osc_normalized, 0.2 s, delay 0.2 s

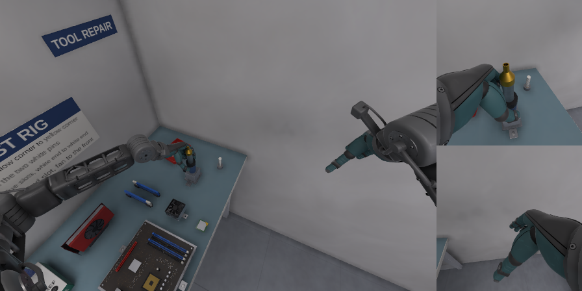R 638 -37 1162, -1 29 -96, 96 -26 -9, 96, tips 15 -12 123, 21 106 124, 4 106 125, -13 107 122. L 515 406 917, 15 -47 -87, -95 -32 1, 32, tips 15 -14 124, 15 -79 125, 6 -44 74, -10 -40 66. Base. Camera 223 47 1527, 53 40 -75, 60 -80 0

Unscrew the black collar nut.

[0.000, 0.000, 0.000, 0.000, 0.000, 0.000, -1.00, 0.000, 0.000, 0.000, 0.000, 0.000, 0.000, 0.000, 0.000, 0.000, 0.000, 0.000, 0.000, 0.002, 0.003, 0.001, 0.001, 0.000, -0.420, 0.40, 0.002, -0.022, 0.002, 0.000, 0.020, 0.000, 0.000, 0.000, 0.000, 0.000, 0.000, 0.000, 0.000, 0.000, 0.000]
